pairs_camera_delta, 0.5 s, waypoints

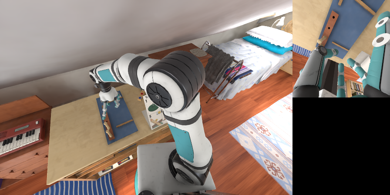R -221 43 708, 0 61 79, 100 -3 2, 35, tips 0 -26 146, 113 -36 129, 15 21 146, -15 20 146, -107 -35 134. Base. Camera 828, 0 -62 -79

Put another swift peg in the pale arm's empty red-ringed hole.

position x=-68 y=+97 z=-5 rotation rx=-0.2 ry=-1.1 rz=-0.5 grip=-1 thumb thumb_x=+0 thumb_y=+0 thumb_z=+0 index index_x=+0 index_y=+0 index_z=+0 middle middle_x=+0 middle_y=+0 middle_z=+0 ring ring_x=+0 ring_y=+0 ring_z=+0 little little_x=-3 little_y=-1 little_z=-3
